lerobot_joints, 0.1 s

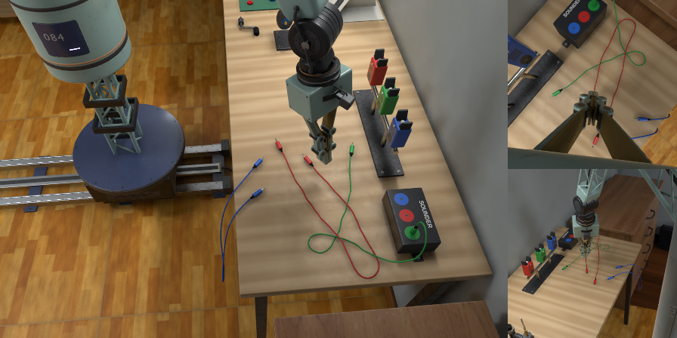R joints -54 57 97 -8 15 -152, 564 710 91, 15 14 -98, 54 -84 -4, 0. Torso joints 253. Camera 1164 513 920, -56 2 -82, 6 100 -2
{"j1.pos": -53.8, "j2.pos": 56.6, "j3.pos": 96.5, "j4.pos": -7.6, "j5.pos": 15.3, "j6.pos": -151.9, "grip.pos": 0, "t1.pos": 252.5}

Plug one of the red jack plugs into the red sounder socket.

{"j1.pos": -53.8, "j2.pos": 56.7, "j3.pos": 96.2, "j4.pos": -6.7, "j5.pos": 15.9, "j6.pos": -152.8, "grip.pos": 16, "t1.pos": 252.6}
